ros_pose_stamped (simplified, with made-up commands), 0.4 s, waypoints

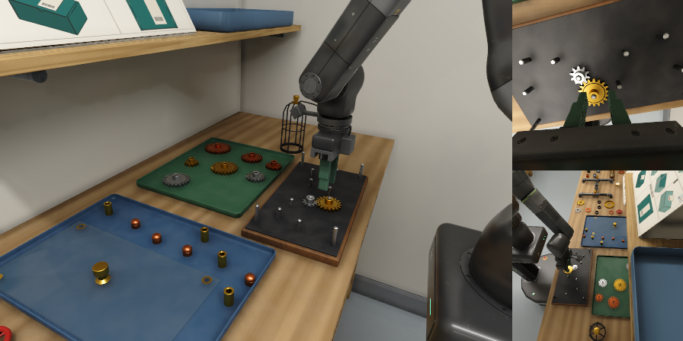R 395 -174 78, -3 1 -100, -11 -99 0, 30. Camera 263 483 428, 38 -81 -45, -90 -44 4
pose: {position: {x: 0.3947, y: -0.1737, z: 0.0783}, orientation: {x: -0.998, y: 0.054, z: 0.015, w: 0.002}}
gripper: {position: 0.0301}

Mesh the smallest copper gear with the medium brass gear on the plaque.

pose: {position: {x: 0.5198, y: -0.2680, z: 0.0948}, orientation: {x: -0.998, y: 0.063, z: 0.004, w: 0.001}}
